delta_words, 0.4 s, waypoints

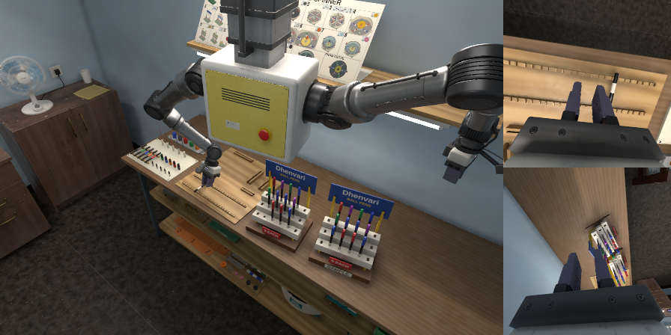R 602 638 740, 0 100 0, -74 0 -67, 24. L -229 1073 1197, -25 93 -29, -75 0 66, 21. Base. Camera 1171, -1 63 78, 100 1 0

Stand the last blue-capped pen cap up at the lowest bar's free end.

R right 0 ccw 1 L left 41 down 20 away 53 tipnear 9 ccw 1 tipleft 9 B500500500
